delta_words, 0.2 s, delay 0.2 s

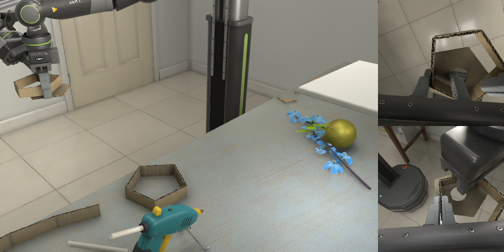R -413 362 973, 69 70 -17, -24 0 -97, 4. L -383 383 899, 0 100 0, -33 0 94, 35. Camera 445, 0 48 88, 100 0 0

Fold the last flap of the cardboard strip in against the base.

R left 1 away 5 tipaway 0 open 1 L away 1 tipaway 0 close 3
